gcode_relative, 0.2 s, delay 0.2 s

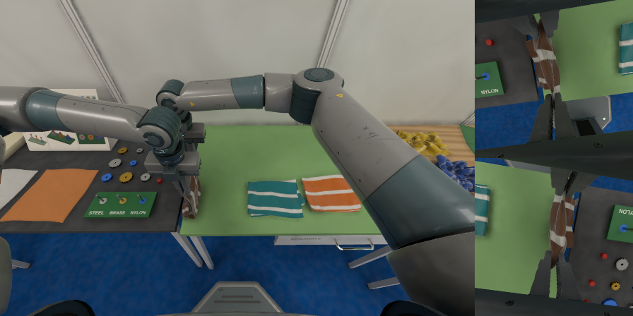R 552 171 974, 0 2 -100, -1 100 2, 10. L 429 169 974, 1 2 -100, 1 -100 -2, 5. Base. Head 0 48. Camera 135 3 1465, 67 0 -75, 0 -100 0

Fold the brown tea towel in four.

T1 G91 G1 X0.6 Y-21.0 Z-21.3 A1.8 B0.0 C0.0 S6.2
T2 G91 G1 X0.8 Y-21.0 Z-21.3 A1.9 B0.1 C0.0 S0.0
